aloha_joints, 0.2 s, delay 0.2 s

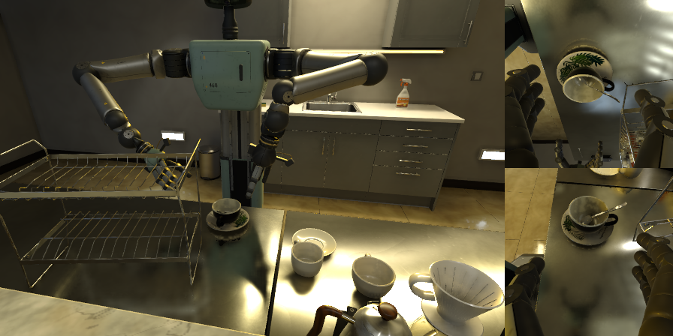R joints 82 67 -119 121 -17 13 131, 411 -107 1032, 8 80 -60, 99 2 16, 111, tips 0 -65 145, 23 64 147, 0 64 147, -23 64 147. L joints 93 54 -105 123 -63 0 -26, 433 168 1049, 2 -28 -96, 100 -5 3, 114, tips 0 68 145, 23 -64 147, 0 -65 147, -23 -65 147. Torso joints 889. Camera 1247 318 1477, -90 -17 -41, -19 98 0
[1.626, 0.950, -1.839, 2.149, -1.096, -0.004, -0.451, 0.91, 0.000, 0.068, 0.145, 0.023, -0.064, 0.147, 0.000, -0.065, 0.147, -0.023, -0.065, 0.147, 1.438, 1.167, -2.070, 2.119, -0.301, 0.221, 2.285, 0.88, 0.000, -0.065, 0.145, 0.023, 0.064, 0.147, 0.000, 0.064, 0.147, -0.023, 0.064, 0.147, 0.889]

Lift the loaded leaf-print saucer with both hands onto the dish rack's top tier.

[1.522, 1.065, -1.803, 2.093, -0.977, 0.096, -0.021, 0.89, 0.000, 0.066, 0.145, 0.023, -0.063, 0.147, 0.000, -0.063, 0.147, -0.023, -0.064, 0.147, 1.434, 1.164, -2.071, 2.116, -0.298, 0.220, 2.282, 0.88, 0.000, -0.065, 0.145, 0.023, 0.064, 0.147, 0.000, 0.064, 0.147, -0.023, 0.064, 0.147, 0.891]
